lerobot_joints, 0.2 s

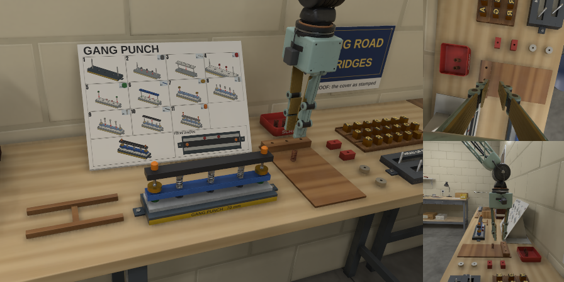R joints -6 49 86 -1 44 -84, 919 93 92, 2 0 -100, -100 -1 -2, 32. Torso joints 162. Camera 142 645 533, 81 -33 -48, -35 -94 6
{"j1.pos": -6.1, "j2.pos": 48.7, "j3.pos": 85.5, "j4.pos": -0.6, "j5.pos": 44.4, "j6.pos": -83.8, "grip.pos": 18, "t1.pos": 162.3}

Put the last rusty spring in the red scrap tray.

{"j1.pos": -6.9, "j2.pos": 48.0, "j3.pos": 88.7, "j4.pos": -0.2, "j5.pos": 43.3, "j6.pos": -83.3, "grip.pos": 18, "t1.pos": 162.2}
